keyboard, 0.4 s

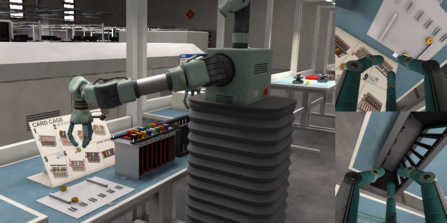R 147 376 2038, -1 100 0, -82 -1 57, 30, tips 0 -23 147, 20 12 146, -20 11 147. L -351 440 1470, 0 100 -1, 50 -2 -87, 34, tips 0 25 146, 21 -13 147, -22 -12 147. Base. Camera 627, 0 20 98, 100 -2 0

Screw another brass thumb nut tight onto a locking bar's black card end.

L> a43 f74 s45 q16 x1
